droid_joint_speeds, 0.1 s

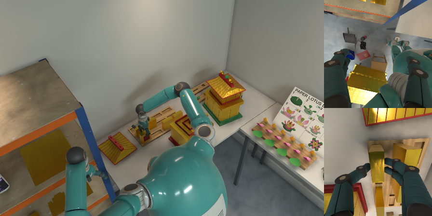R joints 108 52 -112 89 103 -57 60, 527 -187 831, 3 -2 -100, 99 -11 3, 27, tips 0 -24 145, 12 21 147, -12 21 147. L joints 75 136 -20 127 -35 104 -56, 199 349 1200, 0 0 -100, 0 -100 0, 126, tips 0 75 145, 12 -74 147, -12 -74 147. Torso joints 456. Base. Camera -486 482 2268, 54 -45 -71, -68 -73 -5

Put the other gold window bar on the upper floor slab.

[0.24, 0.23, 0.09, 0.24, 0.09, -0.24, 0.02, 0.92, 0.000, 0.024, -0.011, 0.000, -0.022, -0.002, 0.000, -0.022, -0.002, 0.00, 0.00, 0.00, 0.00, 0.00, 0.00, 0.00, 0.00, 0.000, 0.000, 0.000, 0.000, 0.000, 0.000, 0.000, 0.000, 0.000, 0.000, 0.000, 0.000, 0.00]
